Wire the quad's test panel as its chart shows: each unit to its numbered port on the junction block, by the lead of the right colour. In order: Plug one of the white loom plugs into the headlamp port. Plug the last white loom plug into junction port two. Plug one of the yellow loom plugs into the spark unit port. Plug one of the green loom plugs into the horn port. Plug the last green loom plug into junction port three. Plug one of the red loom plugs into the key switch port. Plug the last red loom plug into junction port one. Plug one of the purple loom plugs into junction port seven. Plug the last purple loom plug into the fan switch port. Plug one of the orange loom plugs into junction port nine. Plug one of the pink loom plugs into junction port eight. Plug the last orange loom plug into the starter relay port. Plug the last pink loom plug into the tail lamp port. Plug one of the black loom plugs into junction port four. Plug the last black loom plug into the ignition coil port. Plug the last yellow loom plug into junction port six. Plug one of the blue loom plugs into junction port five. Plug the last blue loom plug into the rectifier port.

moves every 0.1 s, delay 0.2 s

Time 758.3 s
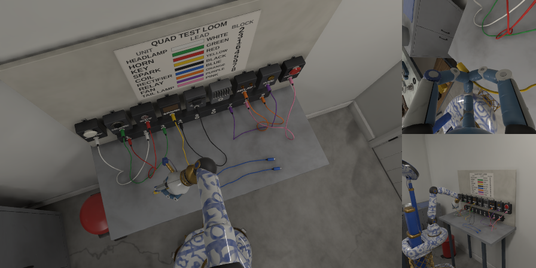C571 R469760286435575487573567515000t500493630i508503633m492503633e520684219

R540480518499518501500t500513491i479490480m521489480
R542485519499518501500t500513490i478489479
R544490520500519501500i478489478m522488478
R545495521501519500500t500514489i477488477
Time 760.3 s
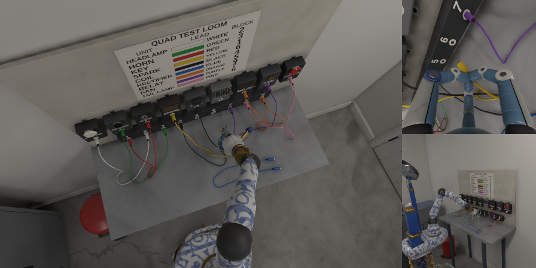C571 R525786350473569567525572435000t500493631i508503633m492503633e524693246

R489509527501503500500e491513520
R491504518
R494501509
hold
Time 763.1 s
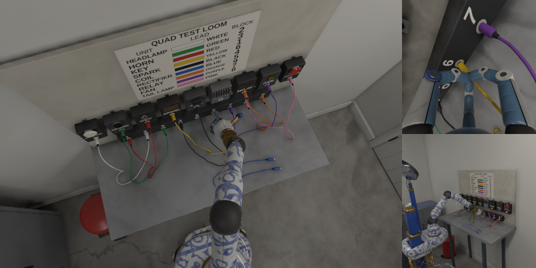C571 R519790368475567570523575438000t500494631i508504633m492504633e520702259

R497500505
R497500506
hold
hold
hold
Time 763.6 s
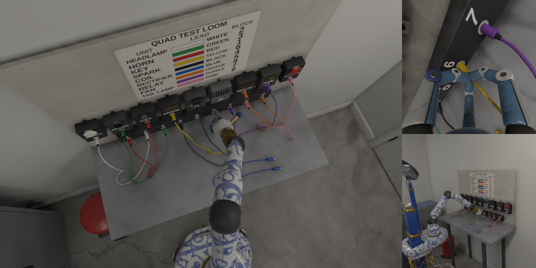C571 R519790368475567570524574437000t500495631i508504634m492505633e520702259

R498500503
R499500501
R499501500
R499500500
R499500500
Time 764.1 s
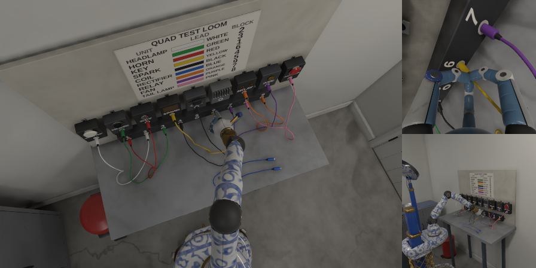C571 R519790368475567570523575438000t500494631i508504634m492504634e520702259

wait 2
Rt500513489i477488477m522487477
Rt500502495i489494488m510494488
R499499499t500490501i504503497m495503497
R500499498t500485503i510507499m490507499
R501498496i512509501m488508501
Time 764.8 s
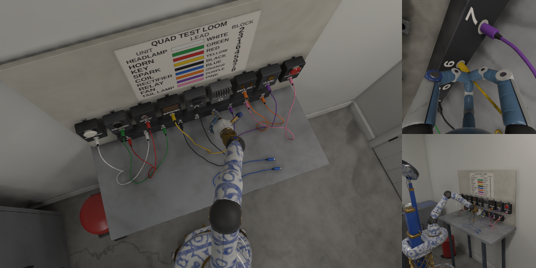C571 R519790368475567570523575438000t500493630i508503633m492503633e520702258

R502495493t500493501m492505502
R503491491i503502501m497502501
R504488489t500500499
R504485489i499499500
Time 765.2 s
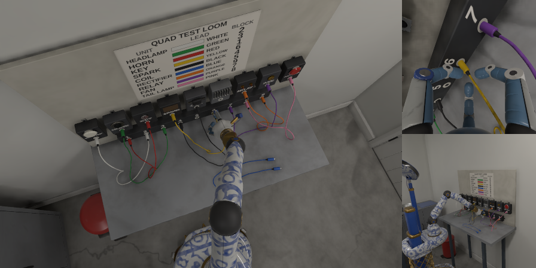C571 R519789366475567570524575438027t500479633i519511633m481511632e520699256

R504486490499500500500
R503490494
R501495498
hold
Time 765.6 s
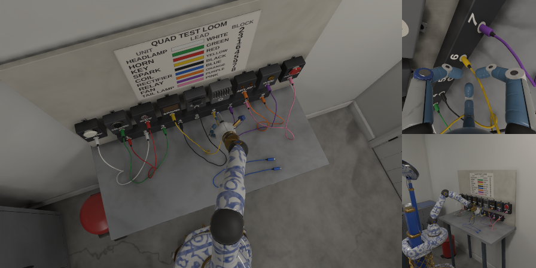C571 R521783361475567570523574437026t500479632i519511633m481511633e521696251

hold
hold
hold
hold
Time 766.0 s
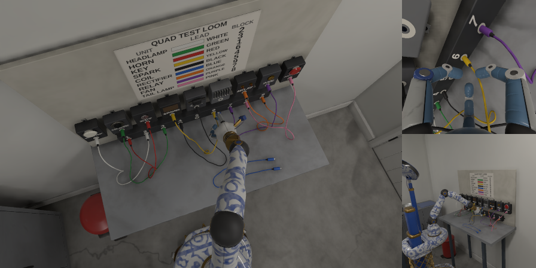C571 R521782361475567570524574437026t500479632i519511633m481511633e520696251

hold
hold
R510492490500497500500
R519486482499493500500
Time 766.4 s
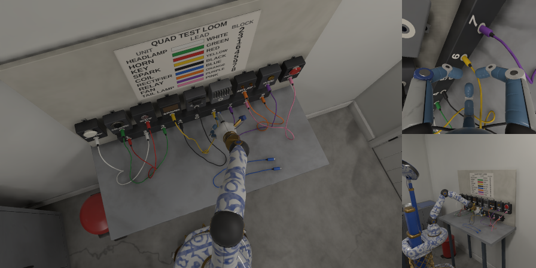C571 R521782361475567570524574437026t500479632i519511633m481511633e520696251

R519490479497487499500
R513499481496481498500
R511503483496479498500
R510504483496479498500
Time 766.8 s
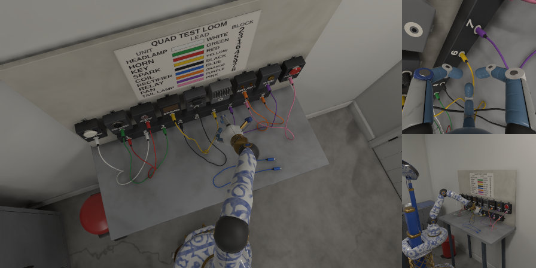C571 R527778354466569564533572440026t500479632i518510633m481511633e525694248

R509504484496478497500
R508504484496478497500
R508503485496479497500
R508503486497479496500
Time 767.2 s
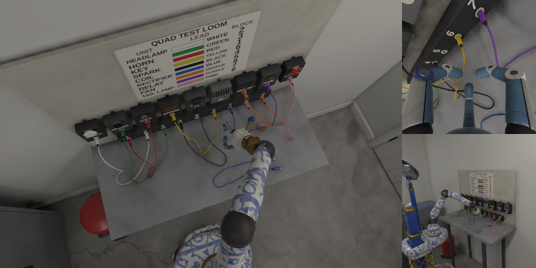C571 R530780346451574547554567450026t500479632i518510633m481511633e529697252

R507503486497478496500
R507503486497478496500
R506503487498479496500
R506503488498479496500
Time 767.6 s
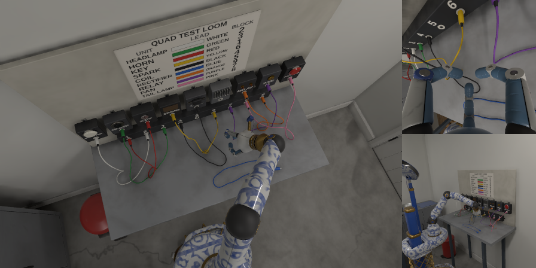C571 R534782339444579527572562467026t500479632i518510633m481511633e533701257

R506503489498479496500
R506503490499479496500
R506502490500479496500
R505502490500479496500
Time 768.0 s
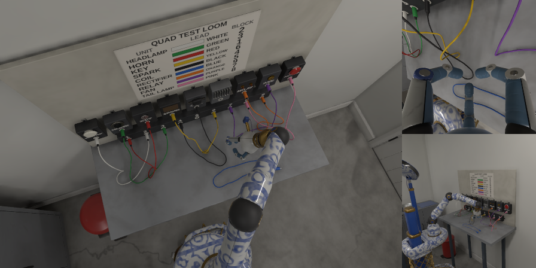C571 R536783334444583507582556491026t500479632i518510633m481511633e535705261

R505503490500479496500
R504503491500479496500
R504502492500479496500
R505502492501479496500
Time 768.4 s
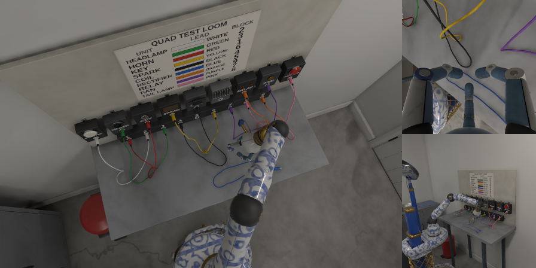C571 R539784329450586490584551518026t500479632i518510633m481511633e536709264

R505503492501479496500
R505502492501479497500
R505502493501479497500
R505501493502479497500
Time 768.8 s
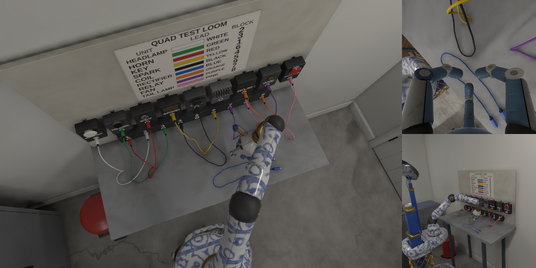C571 R541786325460589477576546545026t500479632i518510633m481511633e535710266

R504501493502479498500
R505501493501479498500
R505501494501479498500
R505500495501479499500
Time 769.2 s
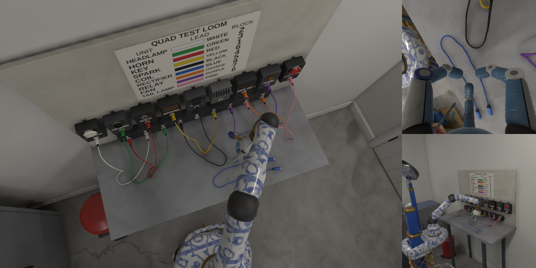C571 R544786321472591469560542569026t500479632i518510633m481511633e534710267

R506499495501479499500
R506499496501479499500
R506498496501479500500
R506498497500478500500
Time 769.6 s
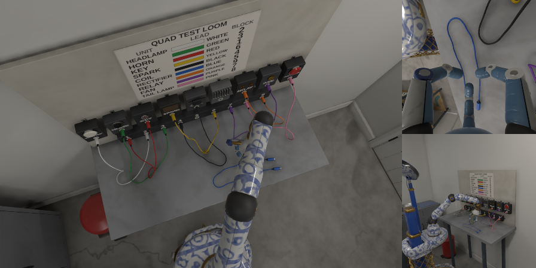C571 R547786319485592464535539585026t500479632i518510633m481511633e532709266

R506498497499478500500
R505497498499479500500
R506496498499479499500
R507496499499479499500
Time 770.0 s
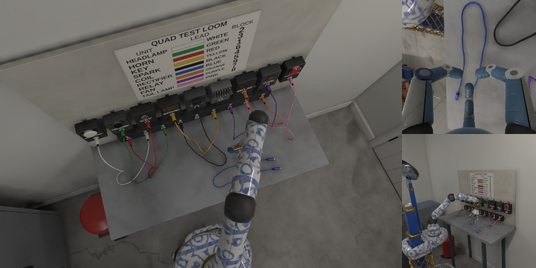C571 R550786318497592461505539592026t500479632i518510633m481511633e531709265

R506497500498479499500
R507497500498479499500
R507496501498479499500
R506496501497480499500
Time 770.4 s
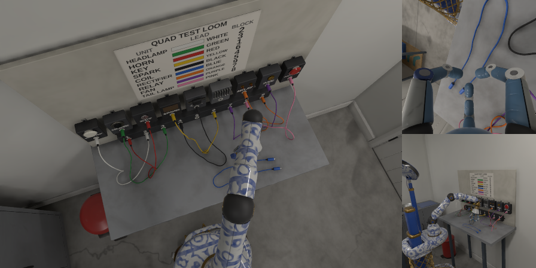C571 R553784317511591460476541588026t500479632i518510633m481511633e530707265

R506498502497479499500
R507498502497479498500
R507499502497479497500
R507500502498479497500
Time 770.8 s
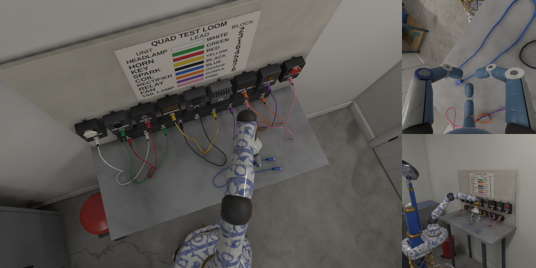C571 R557783318524589462450545574026t500479632i518510633m481511633e528706264

R507501502498479497500
R507501502497480497500
R506503503498480496500
R507504503498479496500
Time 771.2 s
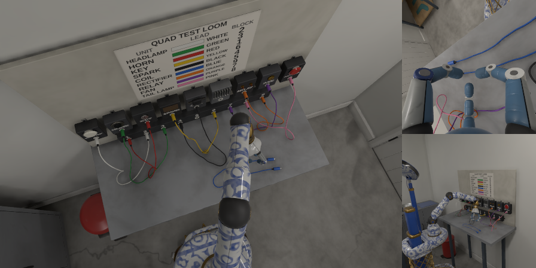C571 R560783319539587469432550553026t500479632i518510633m481511633e526704261

R507505502498479496500
R507506502499479496500
R507507502499479495500
R508508502499479495500
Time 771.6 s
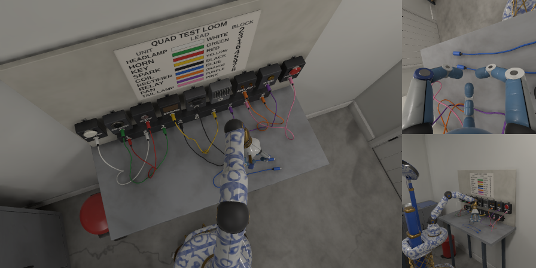C571 R564785321552583481422555528026t500479632i518510633m481511633e525701257

R508509502500479495500
R507510502500480496500
R506517501500483496500
R505524501501487497500
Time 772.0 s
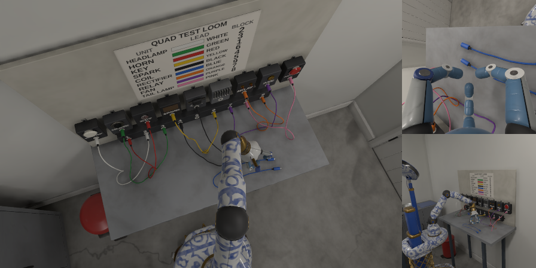C571 R567789322561579498421561502026t500479632i518510633m481511633e524698253

R503519501501493499500
R501509500
hold
hold
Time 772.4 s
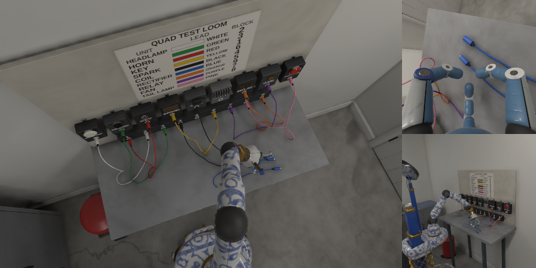C571 R569797323563577509424564489026t500479632i518510633m481511633e523698254

R500500500
hold
R502500500
R510502501500502499500
R518504503500504499500
R519508504500504500500
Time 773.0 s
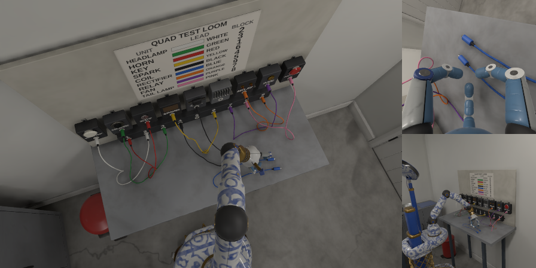C571 R570797323564577508424564490026t500479632i518510633m481511633e524699255

R516510503500504500500
R510512501
R504512500
R500510500
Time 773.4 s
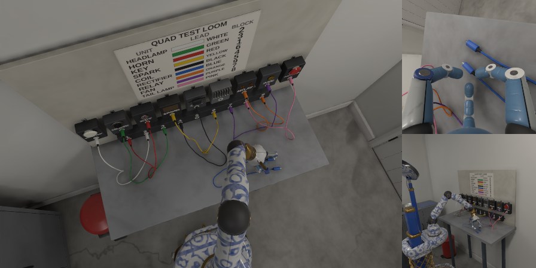C571 R577801325564577504424564495026t500479632i518510633m481511633e526703259

R499507500
R500504500
hold
Ri500502500m500502501
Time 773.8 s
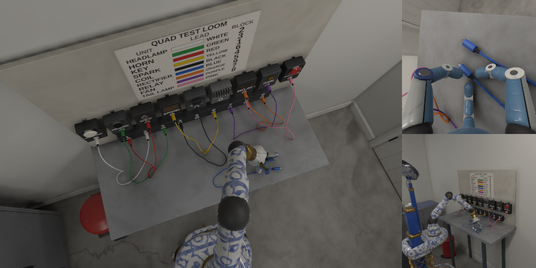C571 R577804325564576505424564495025t500479632i518509632m482509632e526704261

R501503500
Rt500502500i497501500m502501501
Rt500505500i496499501m504499501
hold
Rt500504500i495499500m505499500
Rt500504500i495499500m505499500
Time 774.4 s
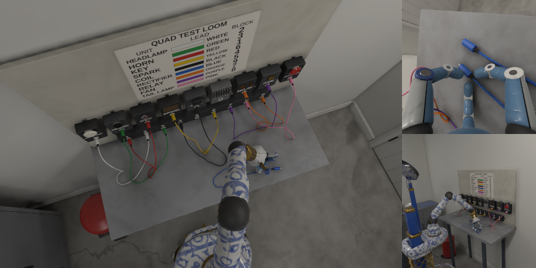C571 R577805325564577505423564495020t500482632i517508633m483508633e526704261

Rt500504500i495499500m505499500
Rt500504500i495499500m505499500
Rt500502500i495499500m505499500
Rt500499500i495498500m505499500
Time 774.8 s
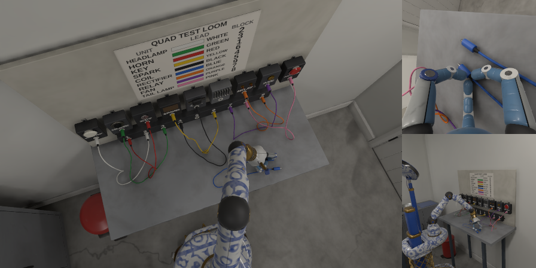C571 R578805325564577505424564495010t500487632i512505633m488505633e526704261

Ri500501500m505498500
Rt500504498i495498496m505498496
hold
Ri493498495m505498495
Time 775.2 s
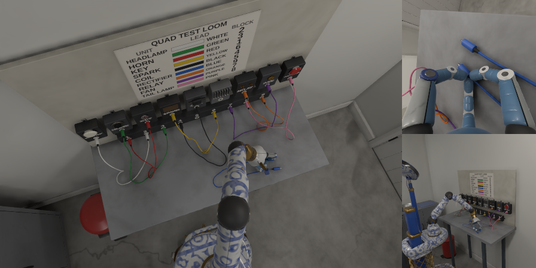C571 R577805325564576505424564495006t500487632i510504633m492504634e526704261

Rt500504498i493497495m506497495
Rt500504498i492496494m507497494
Rm508496493
Rt500504499i491495493m509496493
Ri490495492m510495492
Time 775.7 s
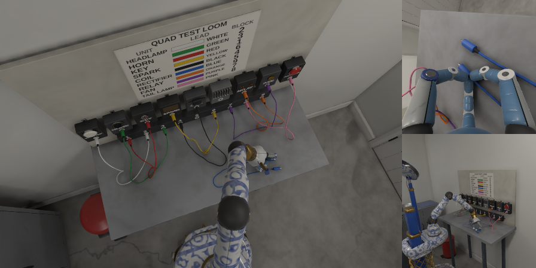C571 R578805325564576504424565495004t500489630i510505633m491504633e526704261

R500500500
R500493500t500505498i489495492m511496492
R500485500i488495491m512495491
R500478500t500505497i487495491
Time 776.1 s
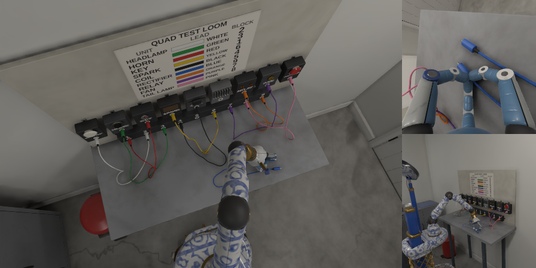C571 R578804325564576504424565495001t500492630i509503632m492503632e526703260

R500475500t500506497i486494490m513494490
R500482499i486494489m514494489
R500491500t500507496i485493488m515493488
hold
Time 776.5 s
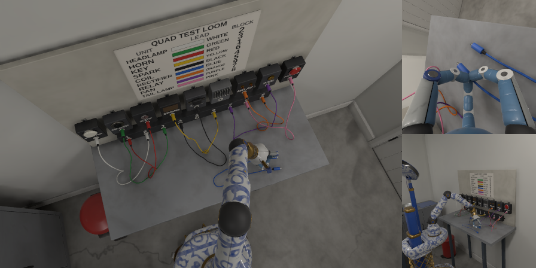C571 R578795324564576505424565495001t500493630i509503633m492503633e526700256

R500499500t500508495i483492487m516492487
Ri483492486m517492486
Rt500509494i482491485m518491485
R499498500500501500500i481491484m519491484
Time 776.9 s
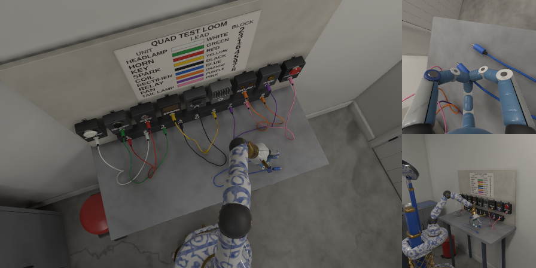C571 R578794325564576504424565495001t500493630i509503633m492503633e526700256

R496491498500507502500t500510493i481491483m519491483
R492483495500514505500t500511492i480490482m520490482
R490477493500519507500i479490481m521490481
R489475493501522507500
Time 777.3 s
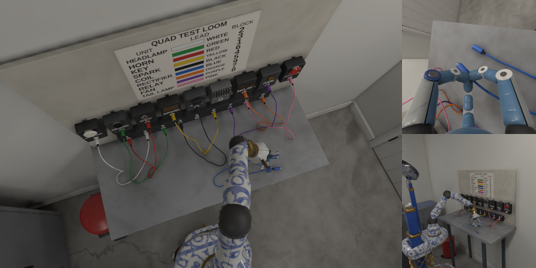C571 R576790323562579498422562503001t500493630i509503633m492503633e526699255

R489476493501522507500t500512491i478489479m522489479
R489478492502522507500
R489479492502522507500t500513490i477489478m523489478
R489480492502522507500t500514490i477488477m523488477
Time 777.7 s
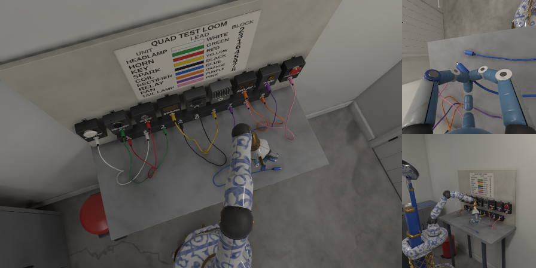C571 R570780320550585482421553530000t500493630i508503634m492503633e527699255

R489483493503523506500t500514489i476488476m524488476
R489485493504523505500
R489487493504523505500t500515489i475487475m525487475
R490488493504523505500
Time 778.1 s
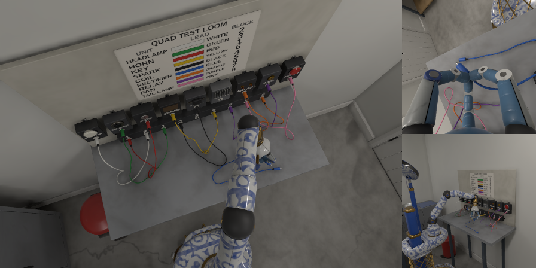C571 R565772316534590472431544558000t500493630i508503634m492503634e529699255

R490491494503523504500
R489493494503523503500
R489496495504522502500
R489497494504522502500
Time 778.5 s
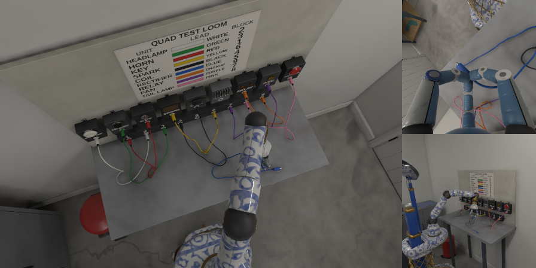C571 R560768313518593469453536581000t500494631i508503634m492503634e530699254

R489498495503523501500
R489499496503523501500
R488500497502522501500
R489500497501523501500
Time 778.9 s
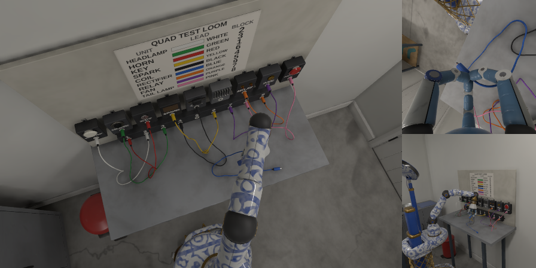C571 R554767311506595470483531594000t500494631i508503634m492503634e529697252

R489500499501523500500
R489500499501523500500
R489500499500522500500
R490500500500522501500
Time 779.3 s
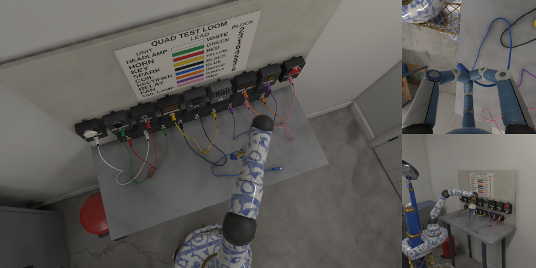C571 R549768310495596471517529594000t500494631i508503634m492503634e529697251

R489499501499523501500
R490498501499523501500
R490498502498522501500
R490497502498522501500
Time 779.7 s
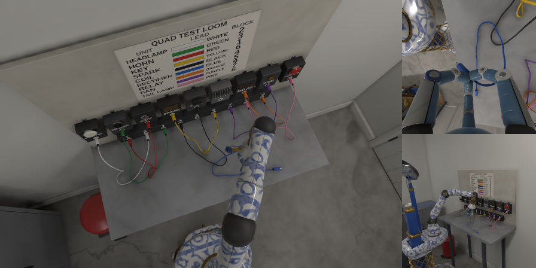C571 R544767311485595473548531582000t500494631i508503634m492503634e528696251

R490496503498523502500
R489496503499523503500
R490496504499522503500
R490495504498522503500
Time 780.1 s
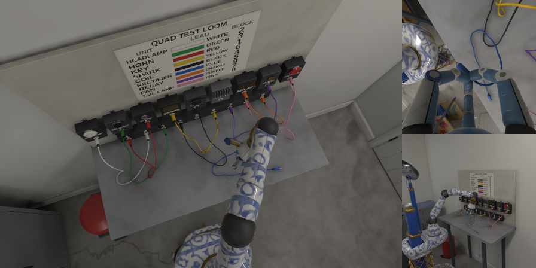C571 R539766312474594478572534560000t500494631i508503634m492503634e528696250

R490495504498523503500
R490496503498522504500
R490497503499522504500
R491498504499522504500
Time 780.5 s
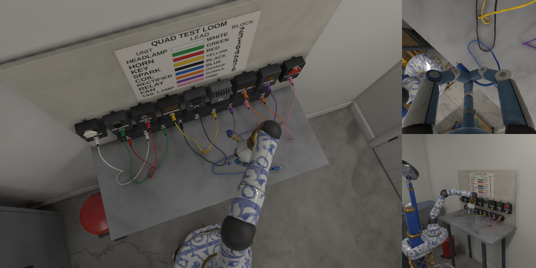C571 R534764314463592486586540532000t500494631i508503634m492503634e528694248

R490498504500522505500
R490499504500523505500
R490502504500522504500
R490503504501522504500
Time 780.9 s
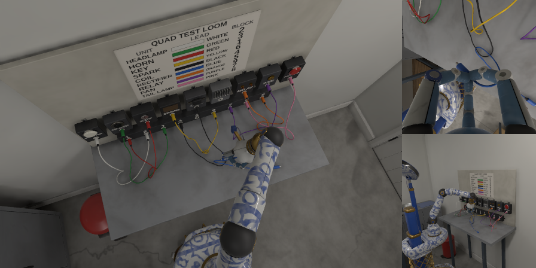C571 R529763316454589499589546500000t500494631i508503634m492503634e527692243

R490505504502522505500t500516487i475487473m526487473
R490507503502522505500
R490509504502523504500
R489511504502523504500
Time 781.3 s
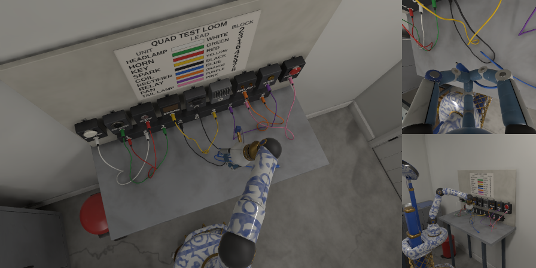C571 R525766318450585517581552472000t500494631i508503634m492503634e525689236

R490513503503522504500
R489515504504522504500
R488516504504522504500
R488517504504522504500
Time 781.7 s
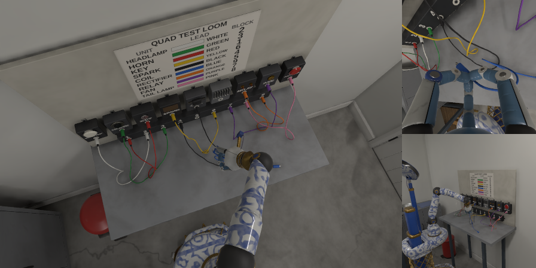C571 R520771321454581537563559449000t500494631i508503634m492503634e524686228

R489519505505522503500
R488521505505522503500
R487522508506522503500
R486522513505521502500
